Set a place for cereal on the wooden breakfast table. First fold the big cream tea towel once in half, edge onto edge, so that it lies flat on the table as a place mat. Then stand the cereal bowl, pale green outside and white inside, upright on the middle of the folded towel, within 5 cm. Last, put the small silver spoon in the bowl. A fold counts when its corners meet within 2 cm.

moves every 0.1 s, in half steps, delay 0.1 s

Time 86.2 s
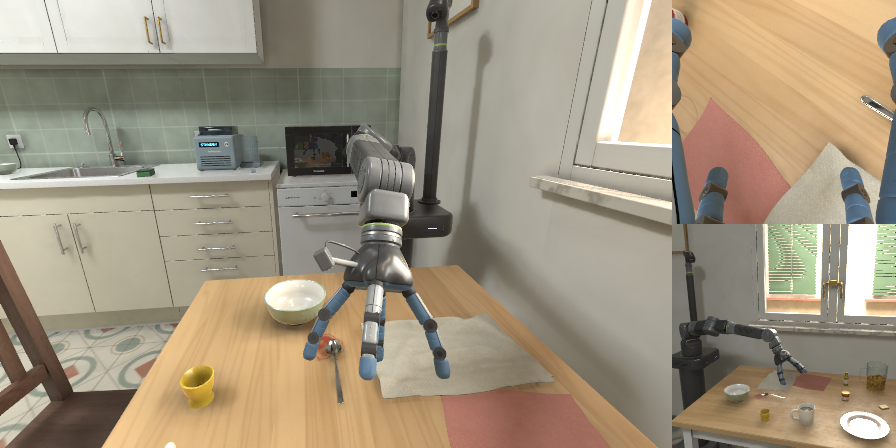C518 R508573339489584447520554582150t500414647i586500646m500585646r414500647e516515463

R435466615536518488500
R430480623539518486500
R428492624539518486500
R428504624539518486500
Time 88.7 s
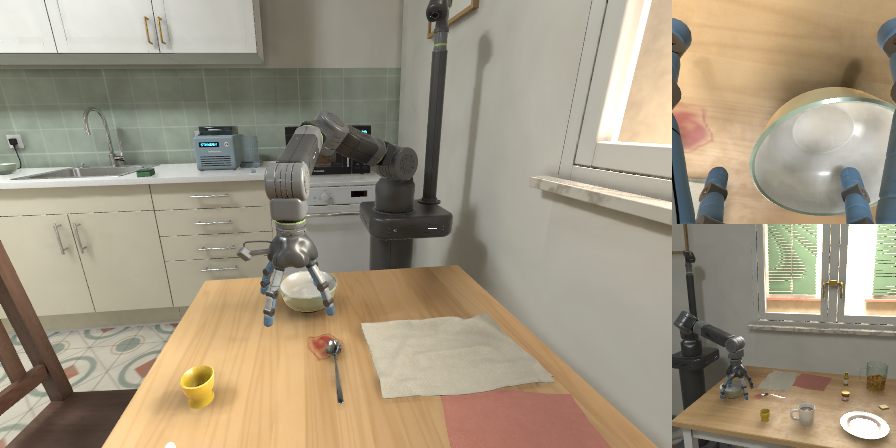C518 R476590398500600500549500587150t500414647i586500646m500585646r414500647e491507486

hold
hold
R500480500
R500460500
R503436505
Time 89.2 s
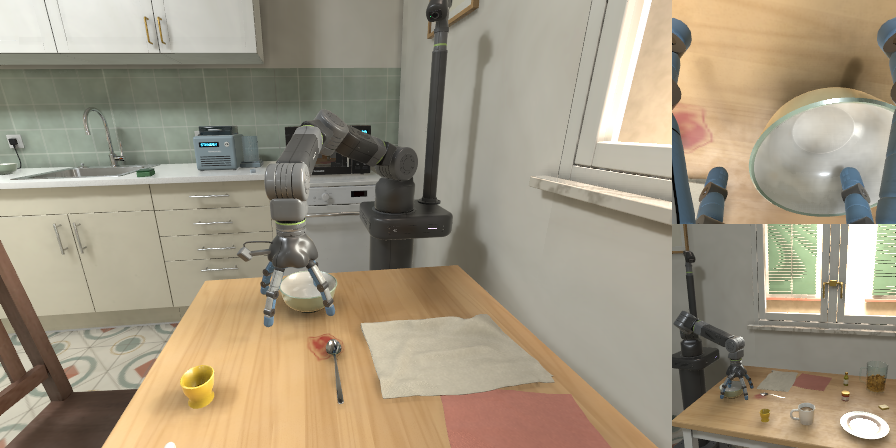C518 R475589398500600500549500587150t500414647i586500646m500585646r414500647e491507486

R508430515
R518444537
R528472555
R531502558
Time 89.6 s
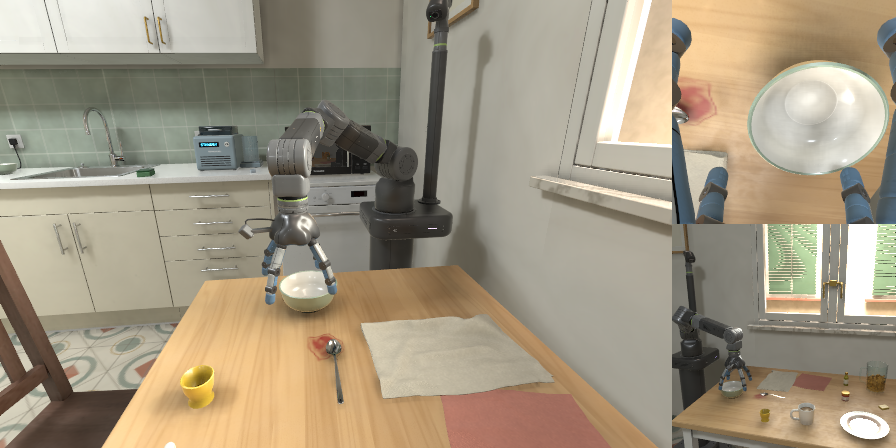C518 R478578403500600500549500587150t500414647i586500646m500585646r414500647e491498492

R525526548
R516544529
R506552515
R503554505
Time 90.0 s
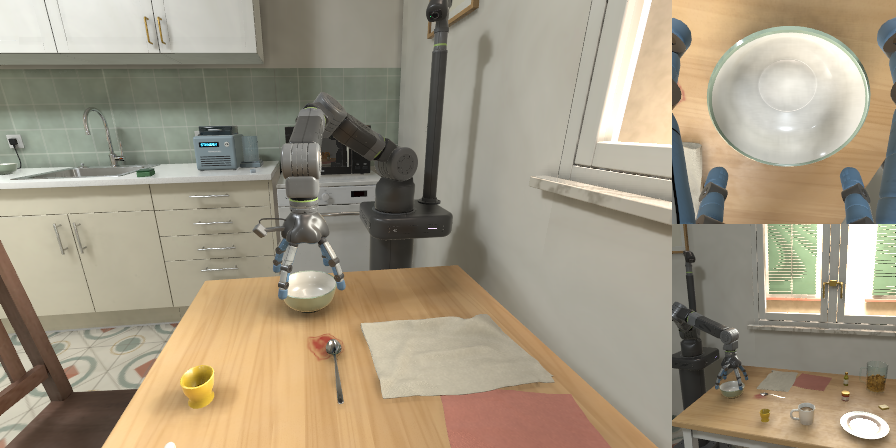C518 R481584409500600500549500587150t500414647i586500646m500585646r414500647e490496497

R500548500
R500534498
R500518500
hold
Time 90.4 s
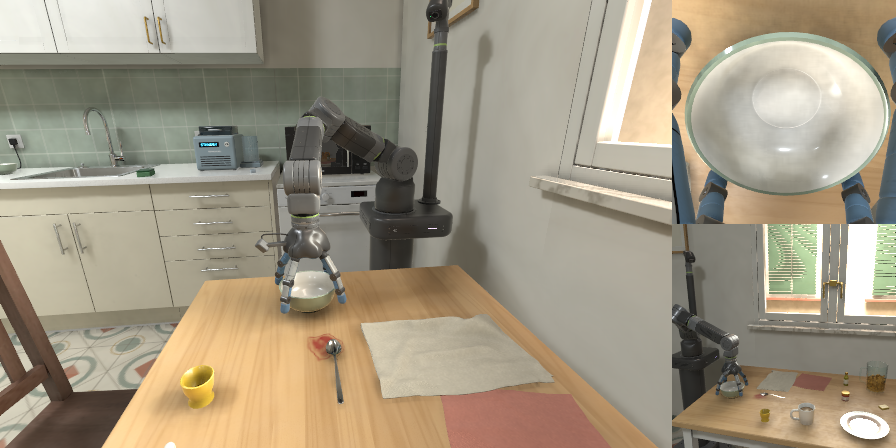C518 R481590409500600500549500587150t500414647i586500646m500585646r414500647e489498496

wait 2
Rt500503500i497500500m500497500r502500500
Rt500508500i491500500m500491500r508500500
Rt500512500i488500500m500488500r511500500
Rt500510500i488500500m500488500r510500500
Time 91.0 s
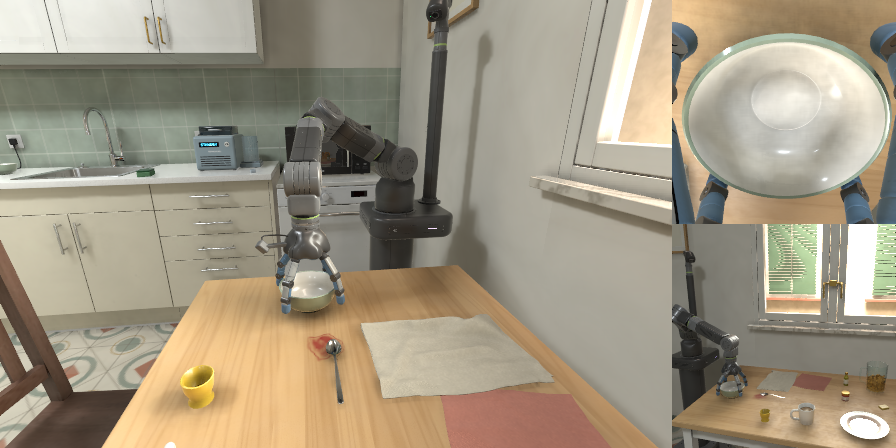C518 R481590410500600500549500587143t500420647i580500647m500579647r420500647e489498496

Rt500508500i488500500m500488500r510500499
Rt500506499i488500500m500488500r510500499
Rt500505500i488500500m500488500r510500500
Rt500506500i501500500m500501500r512500500
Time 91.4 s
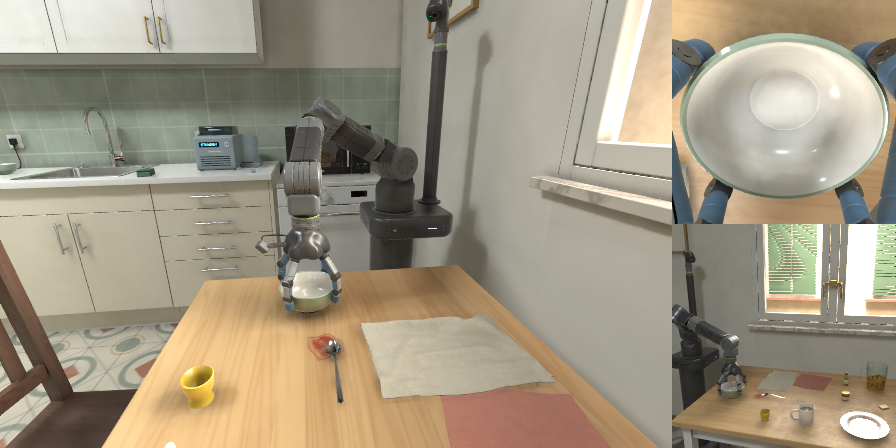C518 R481590410500600500549500587118t500431647i566500646m500565646r434500647e489498496

Rt500497500i497500500m500497500r503500500
Rt500501501i491500501m500490501r508500501
Rt500505501i483500500m499483500r512499500
Rt500508501
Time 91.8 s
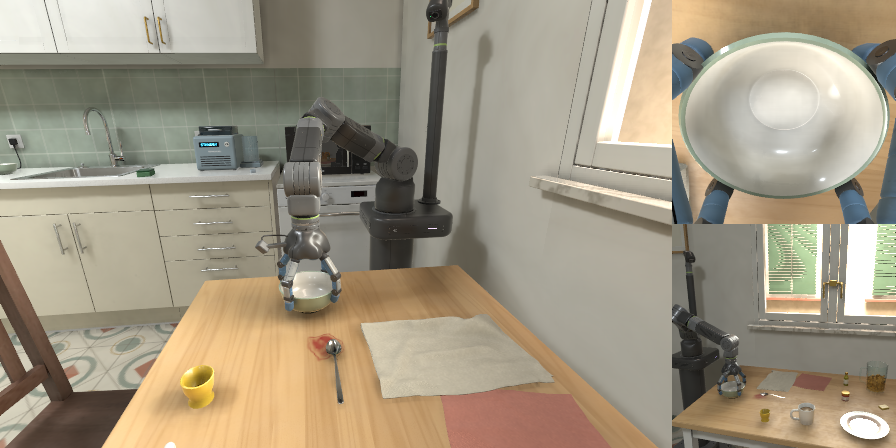C518 R481590410500600500549500587119t500429647i565500647m500564647r435500647e489498496

Ri486500500m500486500r513500500
Rt500508501
Ri486499500
Rt500507501
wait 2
R500476500
R500454498
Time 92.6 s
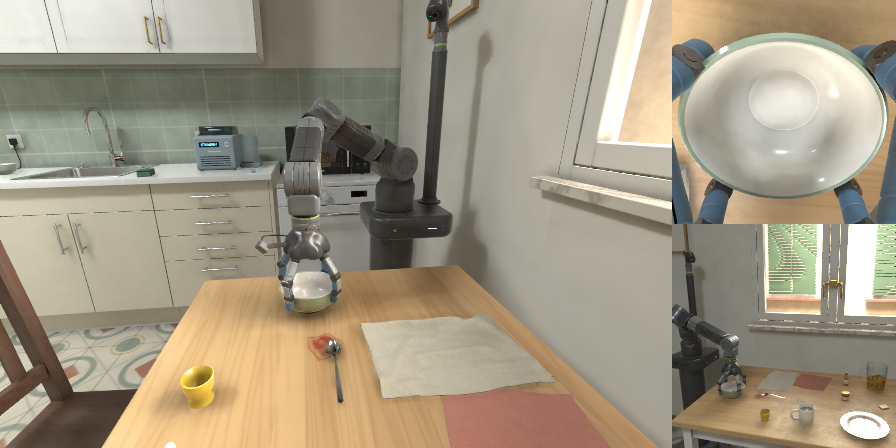C518 R481590410500600500549500587118t500430647i565500646m500564647r435500646e489498496

R507432495
R518428489i486498500m501486500
R545440473
R574460455
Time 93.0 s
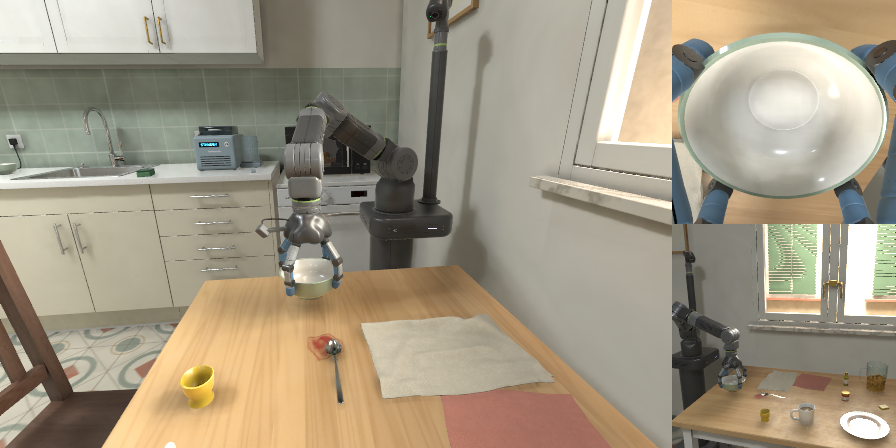C518 R484579408500600500549500587118t500430647i565500646m500564647r435500646e491494496

R599480441
R610490434
R614496433
R616498431498500500500
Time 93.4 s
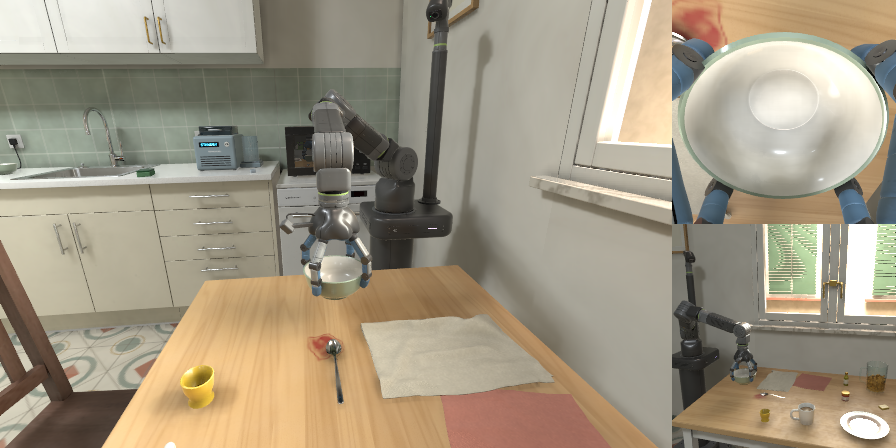C518 R502576397500600500549500587118t500430647i565499646m500564647r435500646e499494486

R616498431
R614498431
R614498431i486497500r513499500
R614498431
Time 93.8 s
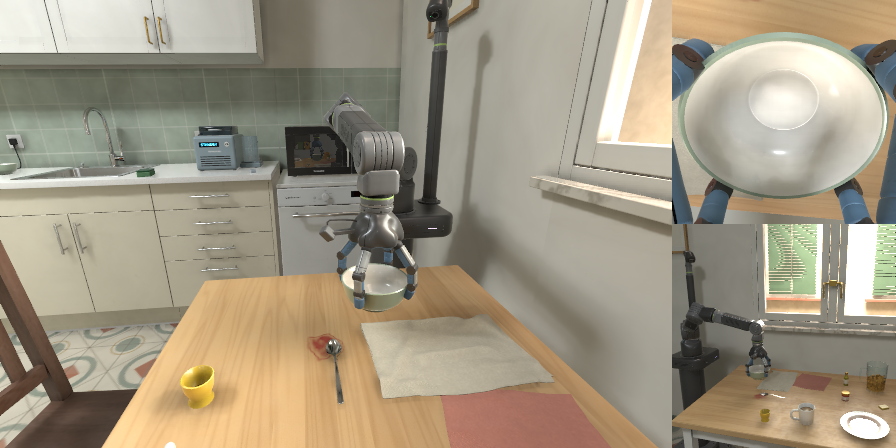C518 R519576387500600500549500587118t500430647i565499646m500564647r435500646e506497478

R616498433
R612500435
R598510443
R578522454
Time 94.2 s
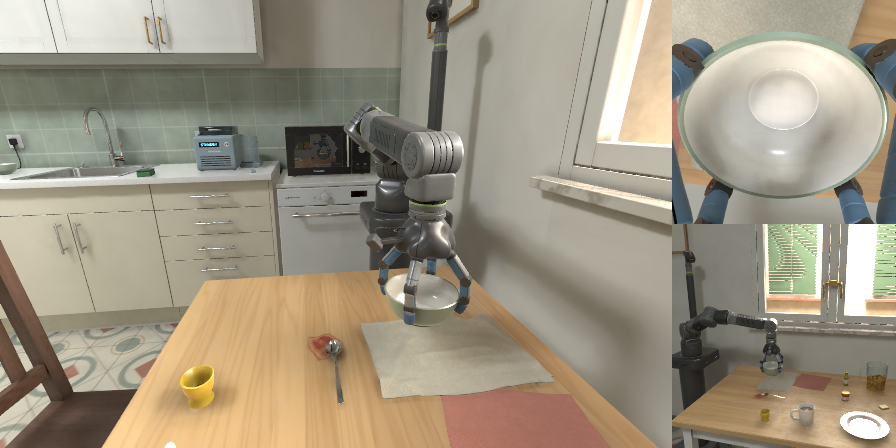C518 R540576374500600500549500587118t500430647i565499646m501564647r435499646e523506463

R551540470
R527552484
R509558493
R502552498m499487500r513498500
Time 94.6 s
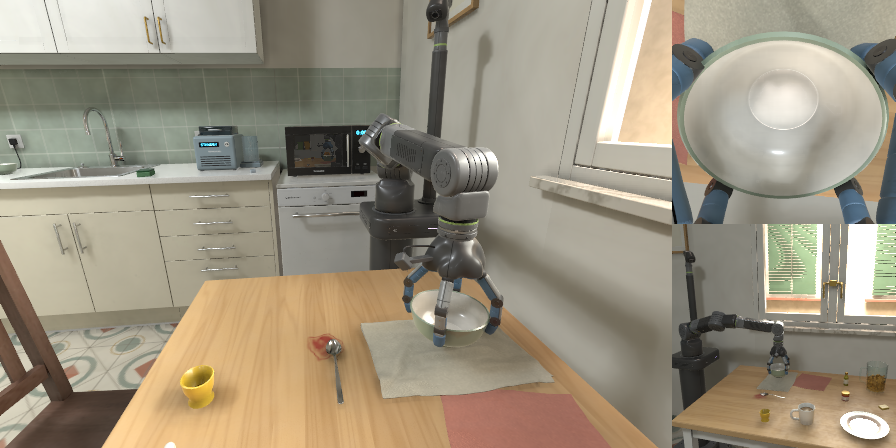C518 R547584370500600500549500587118t500430647i565499646m501564647r435499646e529512459

R502536500
hold
hold
hold
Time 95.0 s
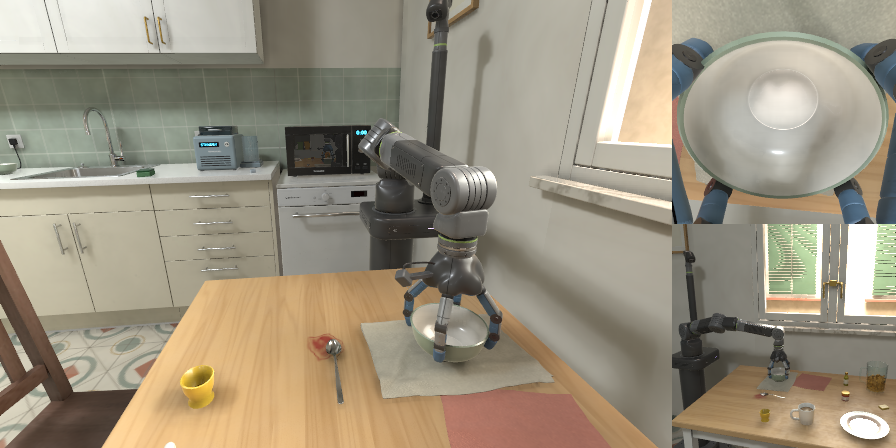C518 R547589370500600500549500587118t500429647i565499646m500564647r435499646e529514459

hold
R500502500
R500506500
R500510500
R500512500
R500514500
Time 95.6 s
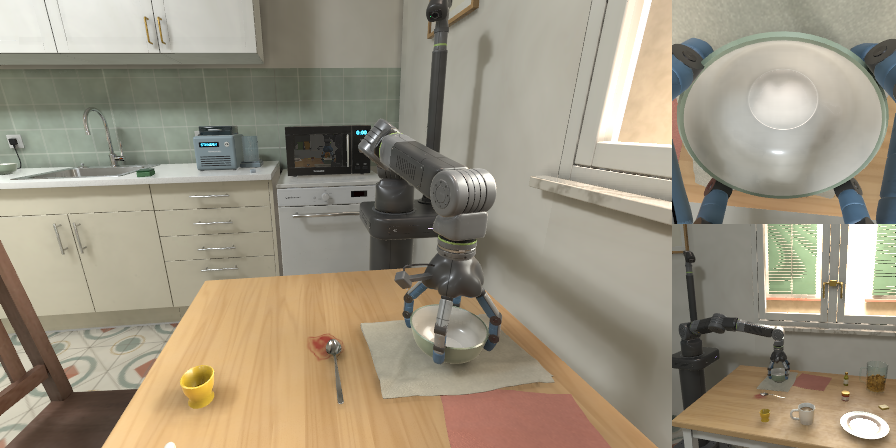C518 R547590370500600500549500587118t500429647i565499646m500564647r435499646e528515459

R500498500
Ri486497501m500488501r512499501
hold
hold
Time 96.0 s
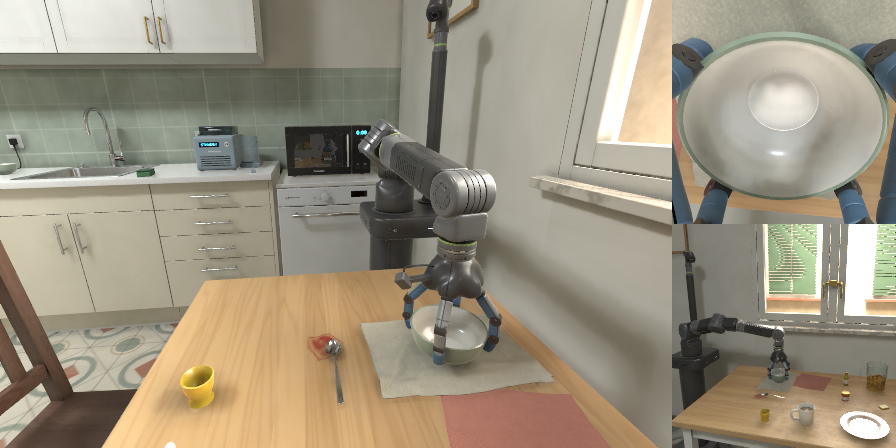C518 R547590370500600500549500587118t500429647i565499647m500563647r435499647e528515459

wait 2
R500500500t500504501i492498500m500494500r507499500
Rt500501500i499500500m500499500r501500500
Rt500499500i501500500m500501500r499500500
Rt500499500i501500500m500501500r498500500
Rt500498500i502500500m500502500r498500500
Rt500498500i503500500m500503500r497500500
Rt500494500i509500500m500510500r492500500
Rt500493501i513500500m500515500r487501500
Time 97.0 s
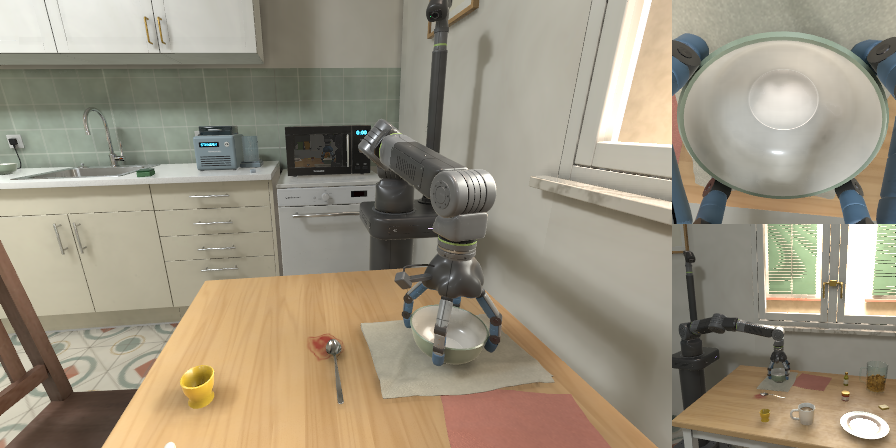C518 R547590370500600500549500587129t500424646i571499647m500569647r430499647e528514459

Rt500490500i515501500m500517500r484501500
hold
hold
Ri501500500
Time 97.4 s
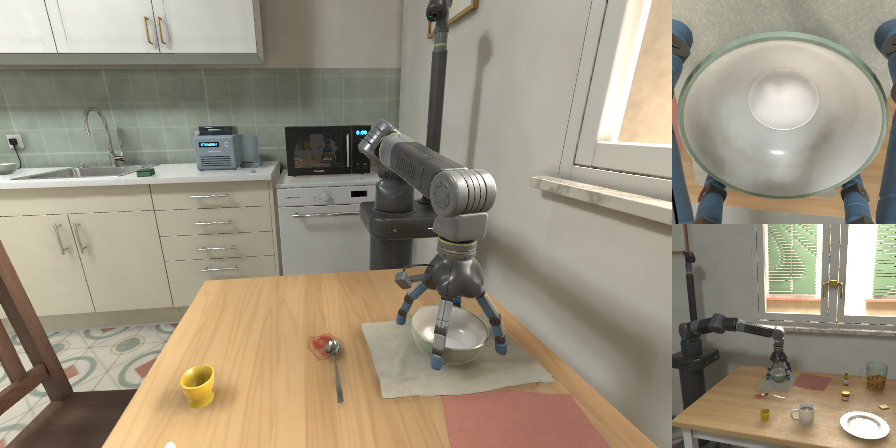C518 R547590370500600500549500587150t500414646i585500647m500586647r414500647e528515459

hold
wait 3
R500482500
R500462500
R500438500
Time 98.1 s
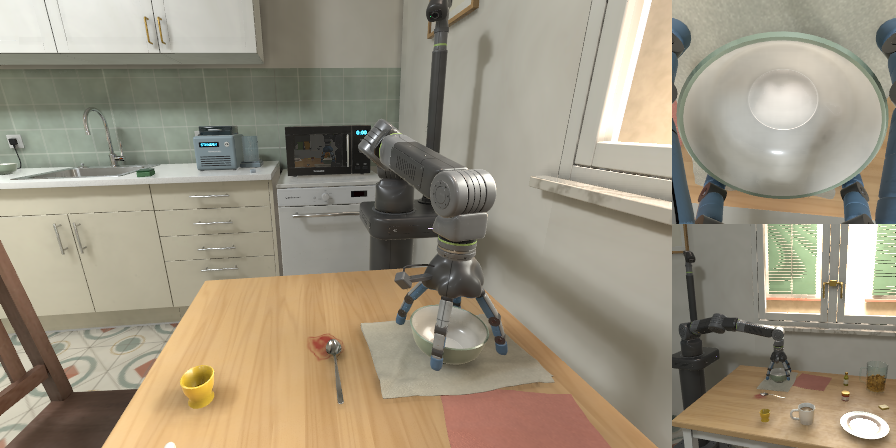C518 R547590370500600500549500587150t500414646i586500647m500586647r414500647e528514459

R500426500
R500428500
R500442500
R500464500
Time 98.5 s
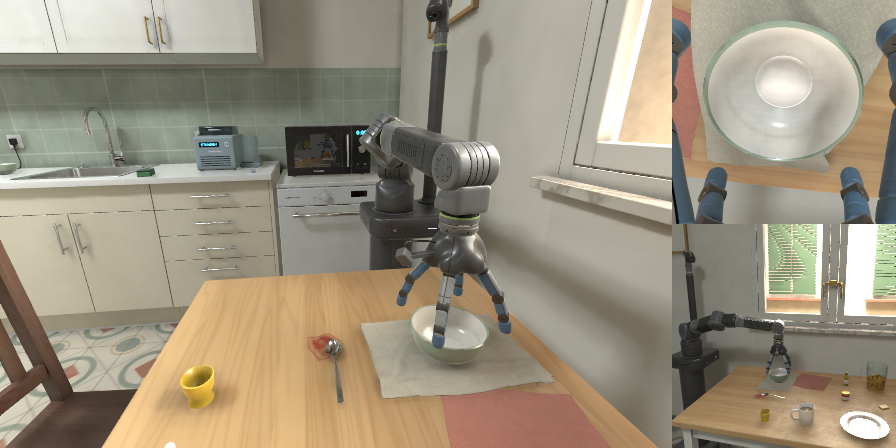C518 R547578370500600499549501587150t500414646i586500647m500586647r414500647e529510460

hold
hold
hold
hold
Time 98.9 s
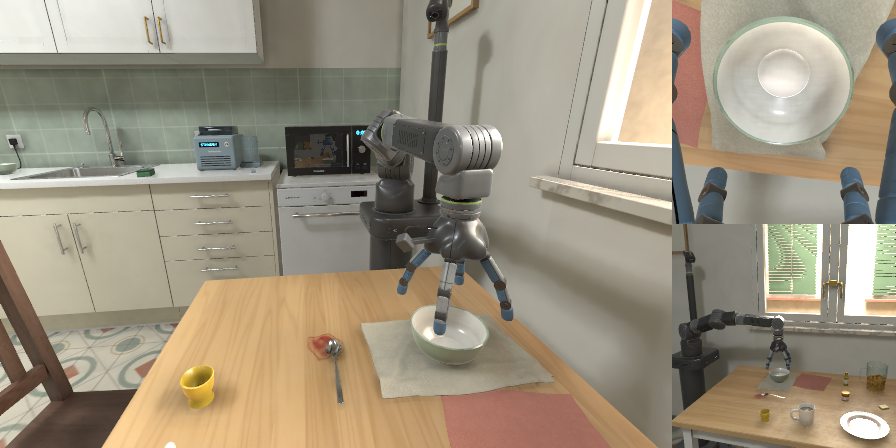C518 R547574370500600500549500587150t500414646i586500647m500586647r414500647e530509460

R484498497496502499500t500507501i494500500m500494500r506500500
R467494493492504499500t500512501i489500500m500489500r511500500
R453490491488504498500t500512500i489500500m500490499r511500500
R449490488488504496500t500508499i489500499m500491499r511500499
R449492490486504496500t500505499i489500499m500490499r511500499
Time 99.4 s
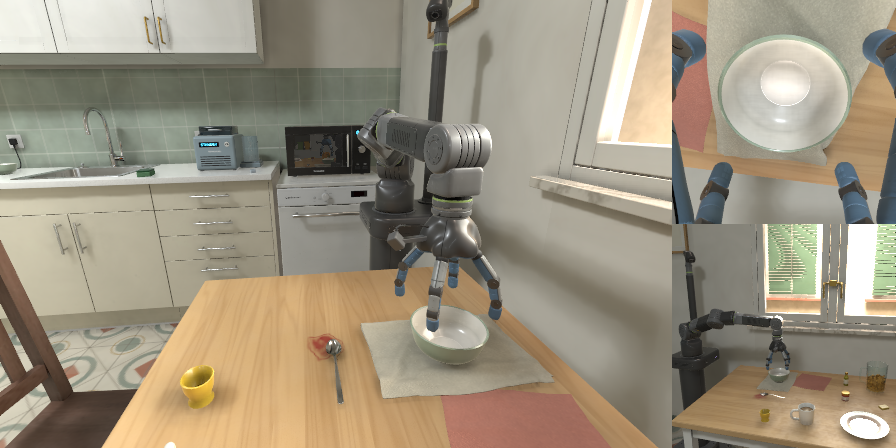C518 R543573369500600496550503587135t500425647i575500647m500576647r424500647e527507461

R447494488486506496500t500504500i489500500m500489500r511500500
R447498490486506498500t500505500i488500500m500488500r512500500
R447502488488506498500t500507500i487500500m500488500r513500500
R449508490488504498500t500508500i488500500m500488500r512500500
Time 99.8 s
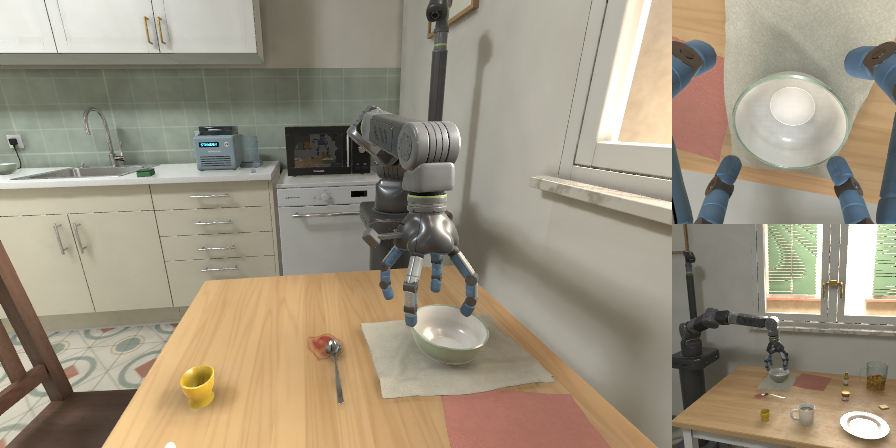C518 R534572366502599488553509585116t500432647i562500647m500563647r438500647e521505465

R449512488488504498500t500509500i488500500m500488500r512500500
R449516490486504498500t500509500i488500500m500488500r512500500
R451518490488506498500t500509500i488500500m500488500r512500500
R449520490488506498500t500509500i488500500m500488500r512500500
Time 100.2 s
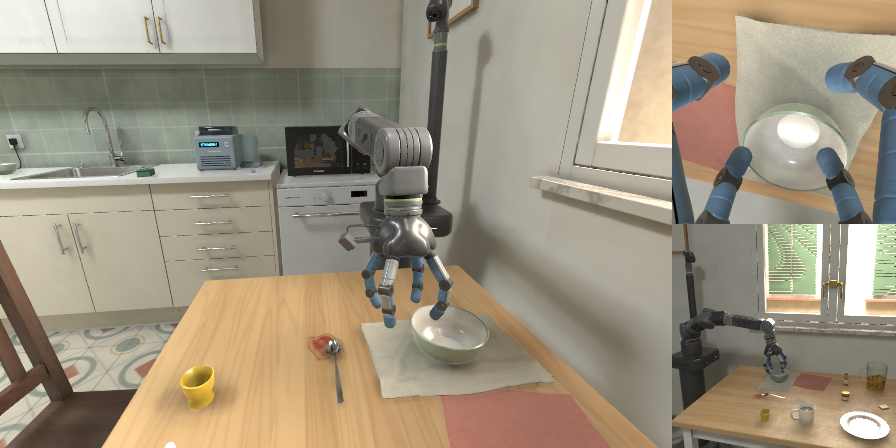C518 R524574364503598480555515582087t500444647i545500647m500547647r454500647e514505468

R451520490488504498500t500511500i488500500m500488500r512500500
R451520490488504498500t500512500i488500500m500488500r512500500
R451520490486504496500t500512500i489500500m500488500r512500500
R455522489488504496500t500512500i495500500m500495500r505500500
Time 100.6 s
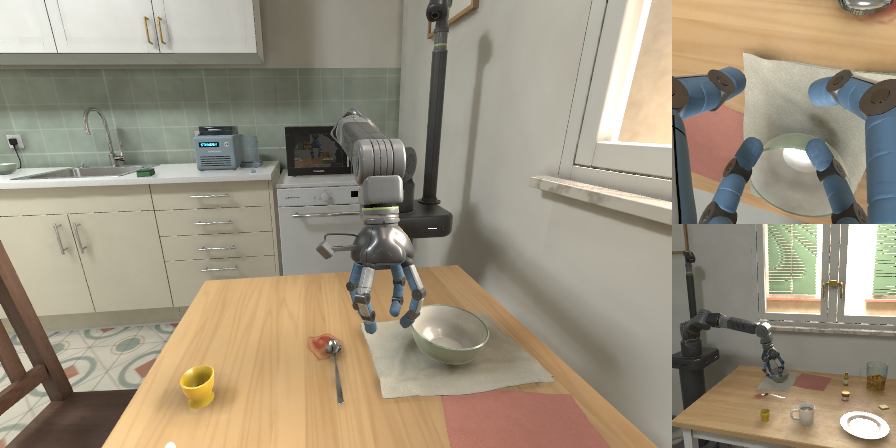C518 R516577362504596473558520579059t500458647i531500647m500533647r468500647e509507470

R455524491488504498500t500512500i495500500m500494500r505500500
R461522490490504498500t500509500i499500500m500499500r501500500
R461522492490504498500t500502499i492500498m500492498r508500498
R465522492492504499500t500502500i499500500m500498500r501500500
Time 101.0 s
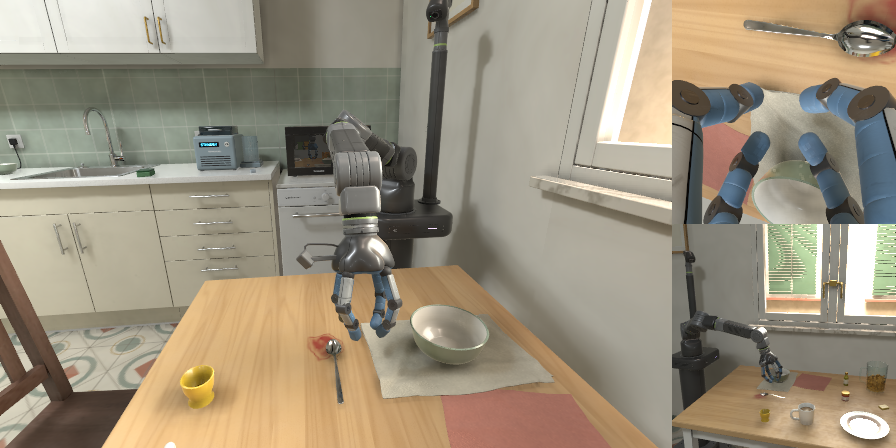C518 R509581361504594467560524577041t500470647i526500647m500527647r474500647e506508472

R465522492492504499500t500502500i499500500m500499500r501500500
R467522493492504499500t500505498i496500498m500496498r504500498
R467524493490504498500t500503500i501500500m500501500r499500500
R467524493490504498500t500502499i498500499m500497499r502500499
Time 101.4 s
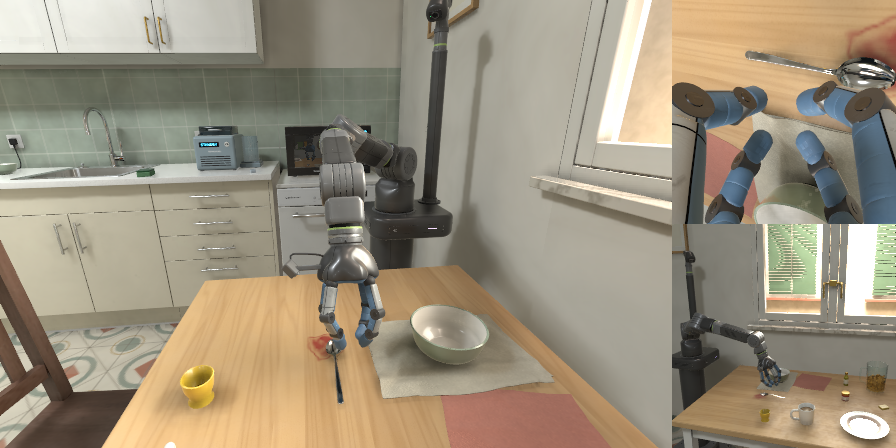C518 R503584359505593463562527574035t500473646i523500646m500524646r477500646e503511473

R469522493t500499501i503500501m500502501r497500501
R479514495494502499500t500501500i499500500m500499500r501500500
Rt500504499i494500498m500495498r506500498
Rt500500501i500500501m500500501r500501500
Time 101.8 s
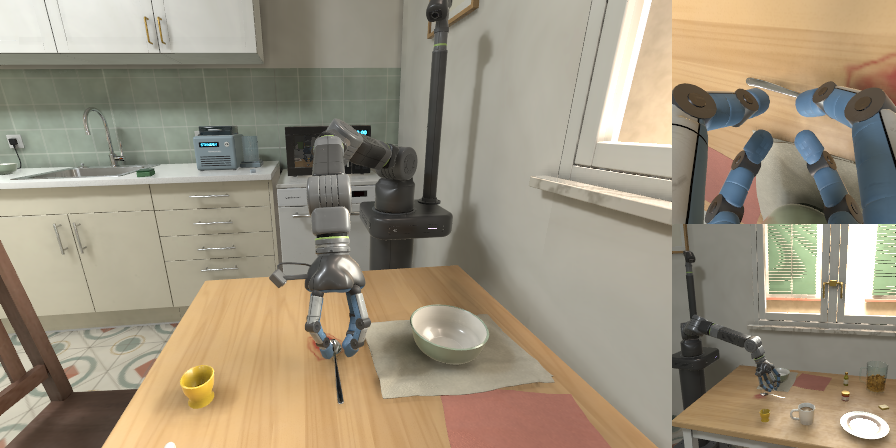C518 R498588358505591458563530571032t500475646i522500646m500523646r477500646e500514474

R500502500500500500500t500499501i504500501m500503501r496500501
Rr495500502
Ri503500501
hold
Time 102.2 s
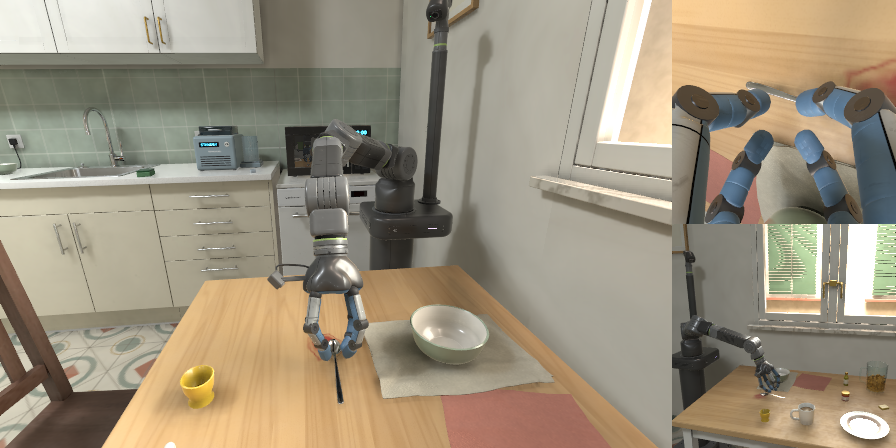C518 R498588358505591458563530571033t500475647i525500646m500525646r475500647e500514474

hold
R500512502
R501524504
R499534504
R500534502
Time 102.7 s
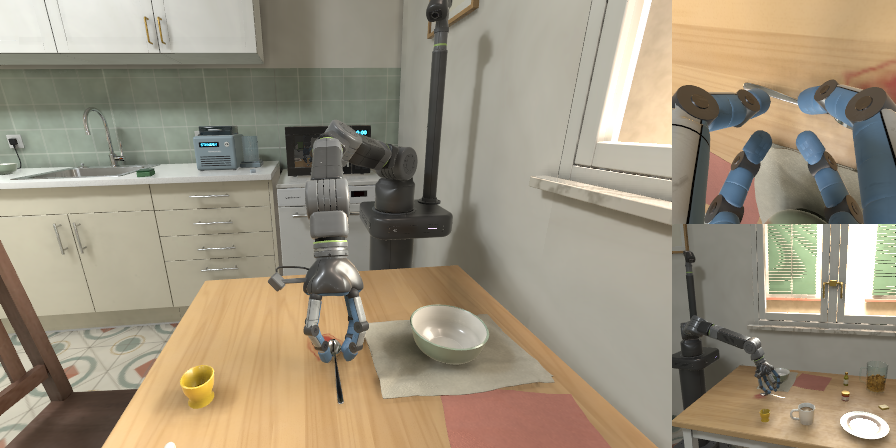C518 R498590358505591458563530571034t500475647i525500647m500525646r475500647e500514474

R500524500
hold
hold
hold
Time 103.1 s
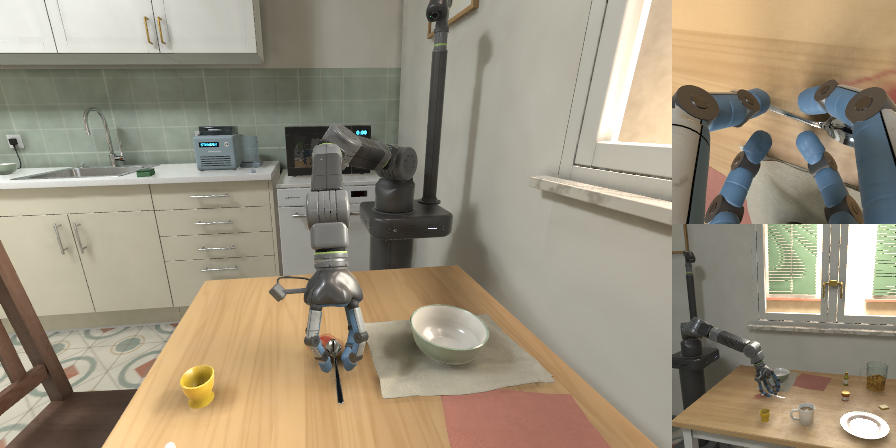C518 R498595358505591458563530571034t500475647i525500647m500525646r475500647e499516474

hold
R500504500
R500510500
R500514500
R500514500
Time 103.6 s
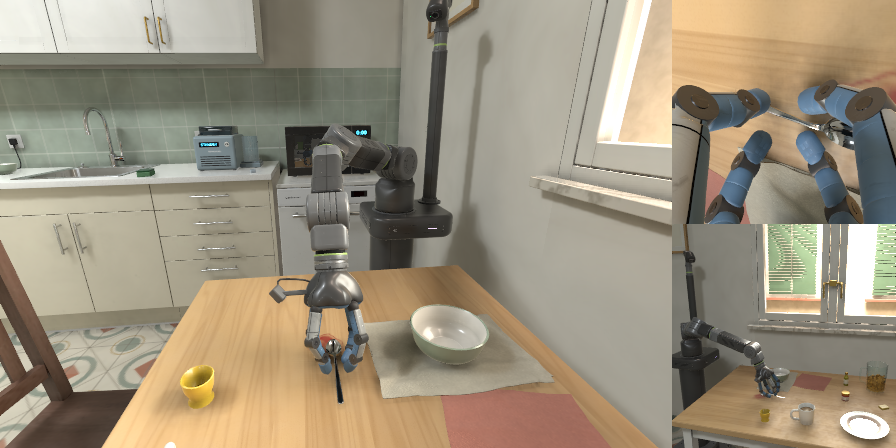C518 R498596358505591458563530571033t500475647i524500646m500525646r475500647e499517473

R500516500
R500500500
Ri503501501m501502502
hold
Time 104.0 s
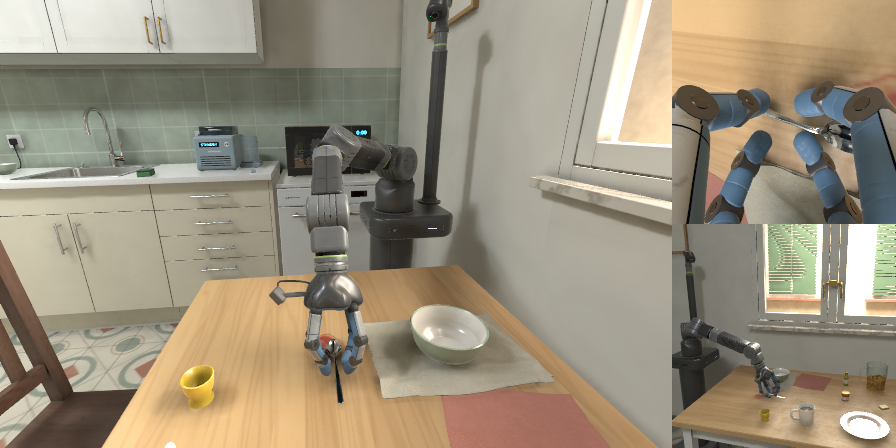C518 R497596358505591458563530571032t500475647i523499646m499524646r475500647e499517473

Ri504502501m501503502
R500500500
hold
Rm501503501
R500504502
Rm501503501
Ri502500501m501504501
R500504500m501504501
hold
Rm501504501
Rm501504501
R502504502i503500502
R501504508m501504501
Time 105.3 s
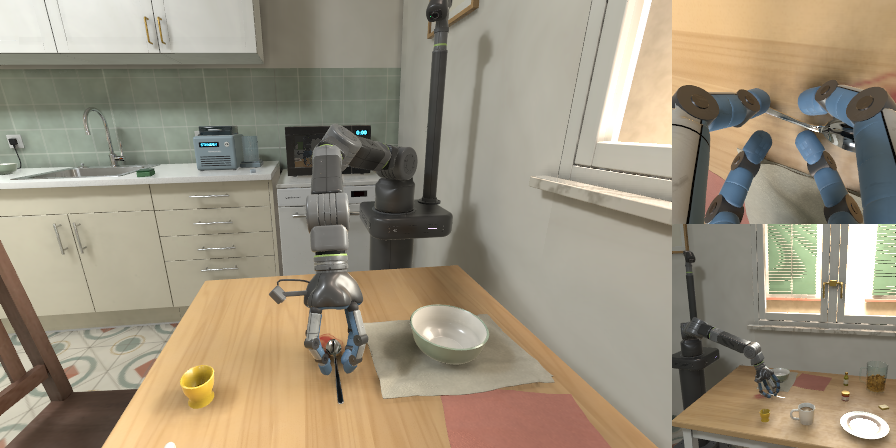C518 R497596358505591458563530571033t500475647i525500646m500524646r475500647e499517473

R499506516m501504501
R497506516m501504501
Ri503502501
Ri504503501
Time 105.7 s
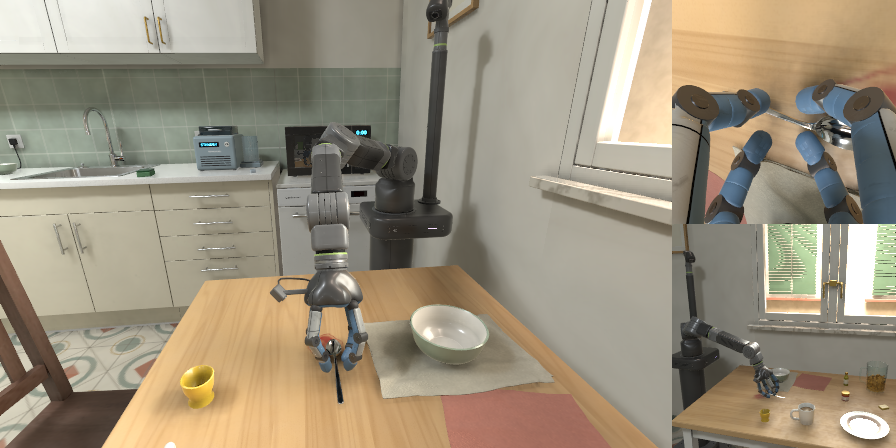C518 R497596360505590458563530571034t500475647i524498647m499525646r475500647e498515475

hold
R500504502
Ri504503502
Rt500505500i496502501m501498501r505500500
Ri496501500m501496501
Rt500505500i494501500m501496500r505500500
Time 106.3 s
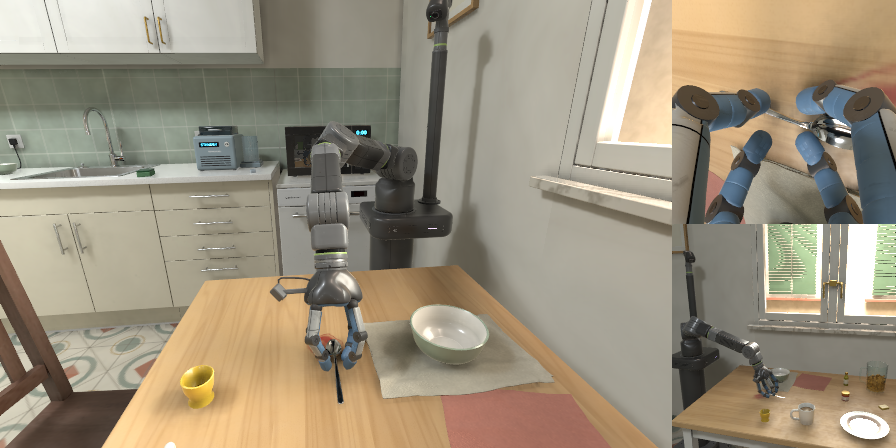C518 R497596360505591458563530571030t500478647i522499647m499524646r477500647e498515475

Rt500505500i494501500m501495500r505500500
Rt500505500m501495500r505500500
Rt500505500i495500500r506500500
Rt500505500i495500500m500496500r506500500
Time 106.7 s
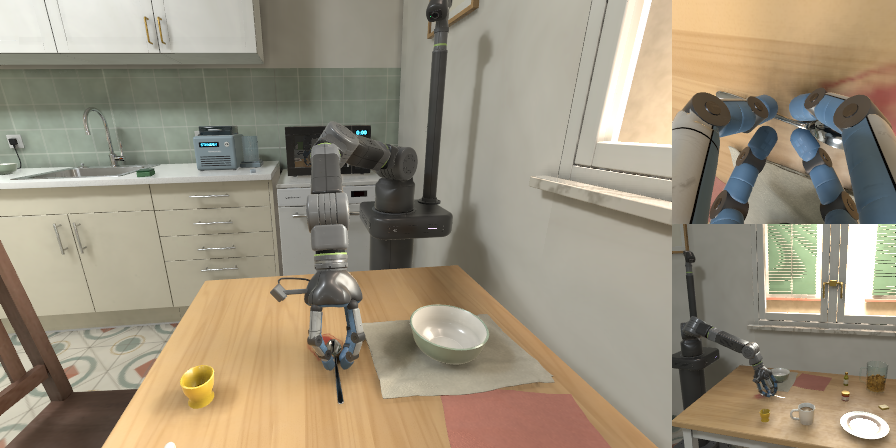C518 R497596361505591458563530571018t500484647i516500647m500517646r483500647e498515475

Rt500505500i495500500m500496500r506500500
Rt500505500i494500500m500496501r506500500
Rt500505500i494500500m500495500r506500500
Rt500505500i499500499m501500500r504500499
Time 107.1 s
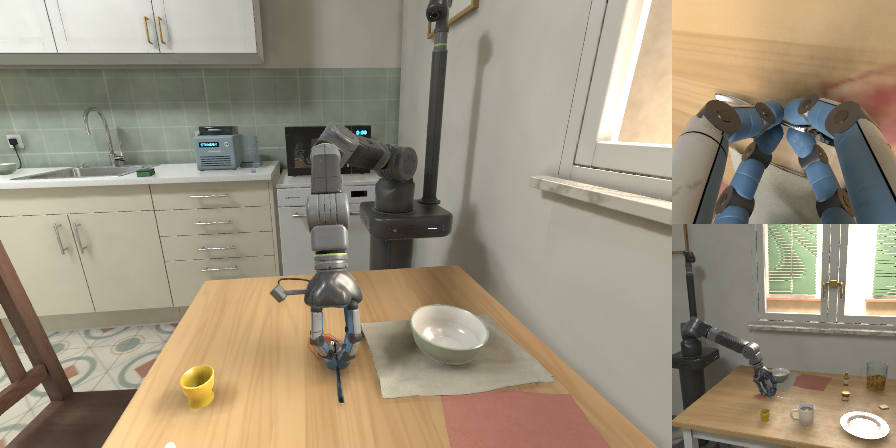C518 R497596361505591458563530571008t500490647i511500648m499514647r489500648e498515475

Rt500503499i497500498m501498499
Rt500504497i491500495m501492496r508500495
Rt500507495i486500493m500486493r513499493
Rt500509495i483500491m500484492r515499492
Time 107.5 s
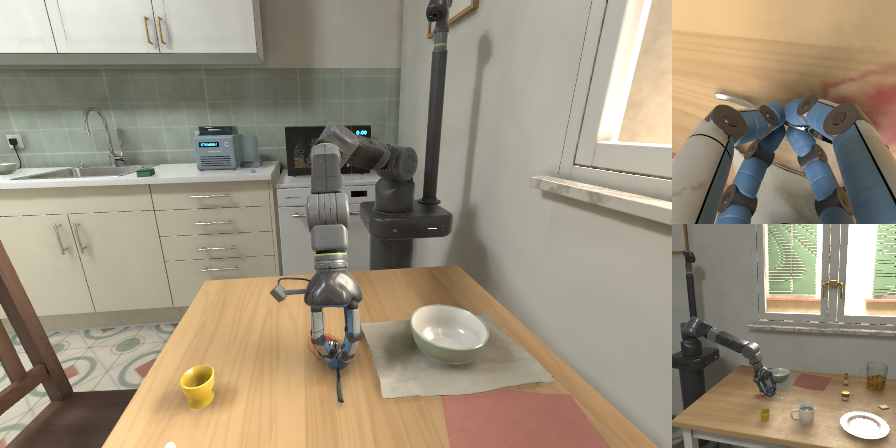C518 R497596360505591458563530571006t500491647i511500647m500514647r490500647e498515475

hold
Ri484501492m502488494r513500493
hold
Rm503489494r513500492
hold
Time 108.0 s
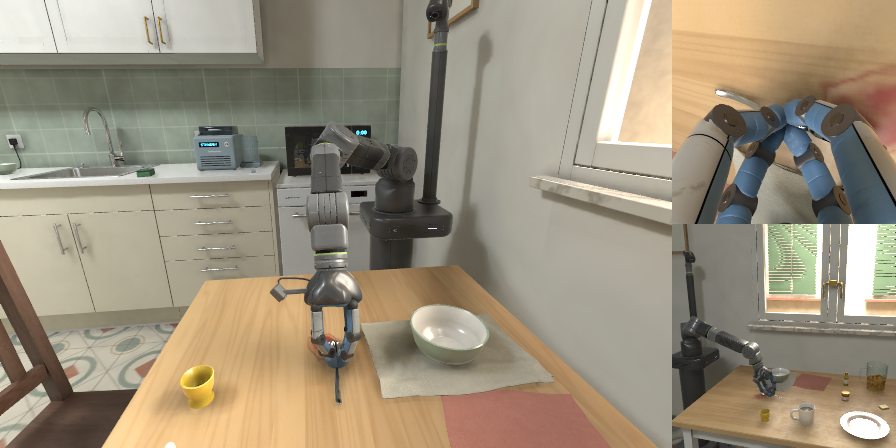C518 R497596360505591458563530571002t500493646i510499648m498511646r492500647e498515475

Rm504489494
Ri484500491
R500500500
R500480500
R502454498m505489494
R514422500496500499500
R532404503492500499500t500506496i486500492m504491495r510500495
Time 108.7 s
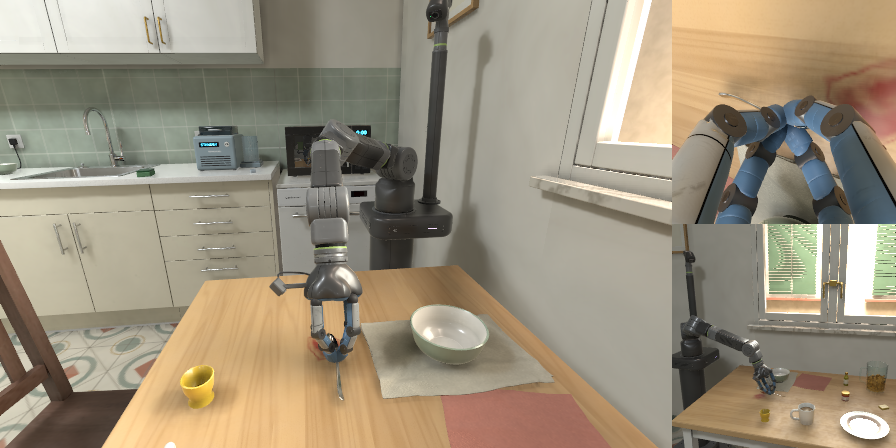C518 R498592360505591458563530571002t500493646i510499648m499511646r494500645e498514476

R556396507486500498500
R576396508482500497500
R597412511476500498500t500507496i486501492m500489494
R613436514472500498500t500508496i485501492m500488494r511500494
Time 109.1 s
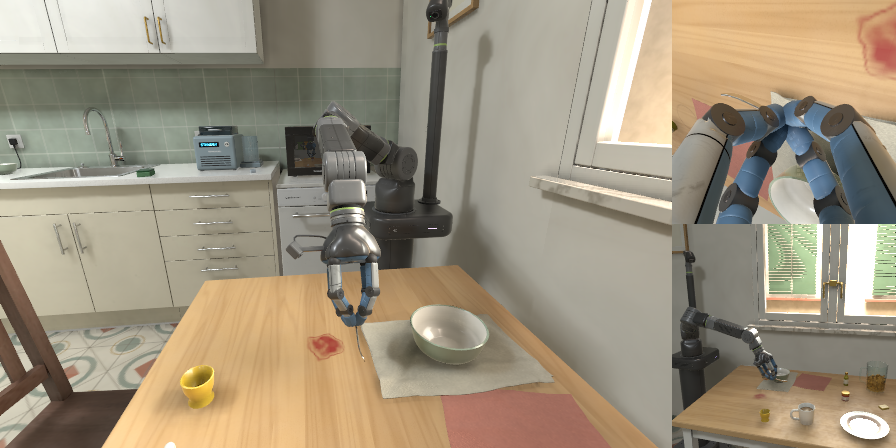C518 R509572361505586449564537568003t500492646i509499647m500511646r494500646e499498483

R611468514474500498500
R573490510482500497500m500488493
hold
hold
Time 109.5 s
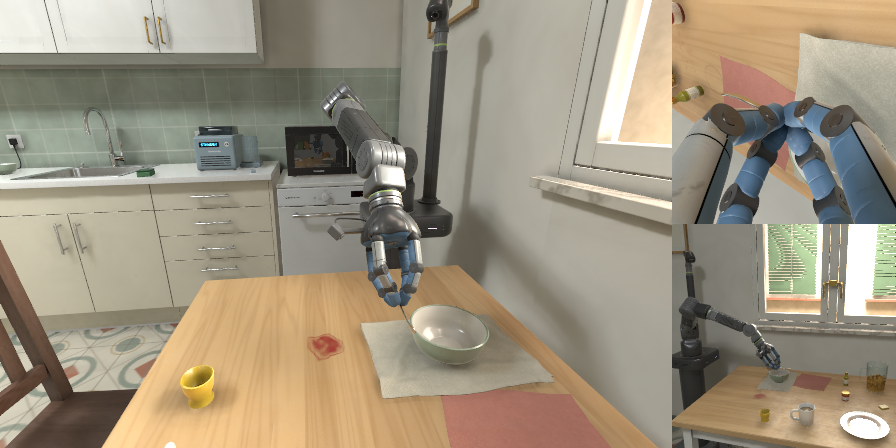C518 R524568363506579439564544563003t500492647i509500647m499511646r494501646e504489486

Rt500505497i490500495m501492496r507499496
R500500500t500503498i494501497m501496498r503500498
R512502502498500500500t500502498m501496498
R530504503494500499500
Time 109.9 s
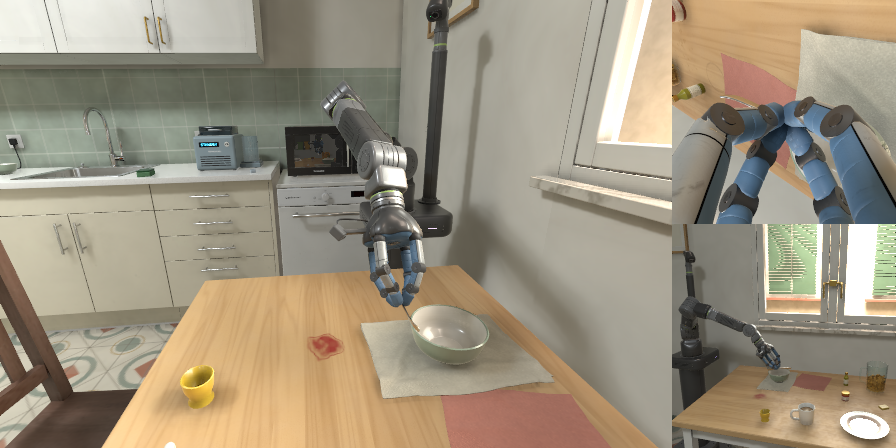C518 R524568363506578438565544563005t500491647i509500647m499512647r493501646e503489486

R550508504490500498500
R564512506488500498500t500501500i499501499m501501500r501500501
R572512507486500500500t500503500r502501501
R574514508486500500500
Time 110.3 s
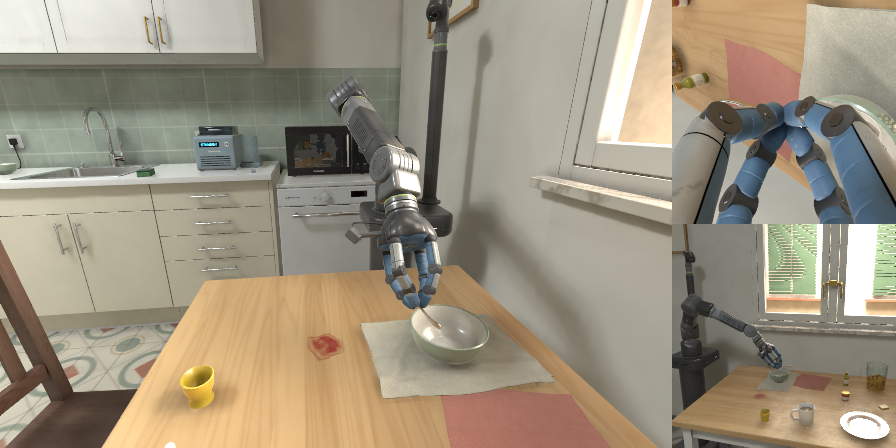C518 R534570363507574433565548559007t500490647i510500647m500513647r492501647e511483485

R564512506486500498500t500504499
R548512504490500498500t500503497i493499496m500494497r506499496
R534512503492500499500i492499496m500493497e556480491
R526514504t500503498i493499497e523496494
